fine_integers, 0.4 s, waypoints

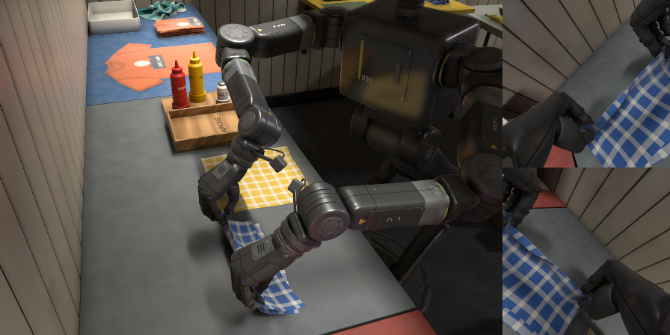R 608 5 54, 2 0 -100, 99 -13 2, 0, tips 15 34 124, 21 46 124, 4 46 125, -12 47 122, -28 49 109. L 676 200 55, 2 -2 -100, -85 53 -3, 0, tips 16 -34 123, 22 -47 125, 5 -45 125, -13 -47 122, -28 -49 109. Base. Camera 997 601 688, -51 -64 -57, -78 62 0
60811,525,5444,23441,20626,238,0,1469,3402,12375,2062,4637,12426,395,4592,12506,-1248,4719,12199,-2787,4922,10916,67568,19987,5515,-15229,27319,-406,0,1586,-3441,12321,2210,-4708,12457,458,-4521,12482,-1292,-4658,12191,-2805,-4891,10945,0,0,0

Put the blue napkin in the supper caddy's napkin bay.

53494,2806,15936,24307,19554,257,0,1614,4575,12039,2045,3960,12175,444,4281,12348,-1247,4802,12197,-2773,4947,10915,61908,21333,15932,-14077,27944,-335,0,1655,-4388,12040,2045,-4044,12150,473,-4268,12342,-1292,-4651,12191,-2796,-4887,10946,-7,-5,-2
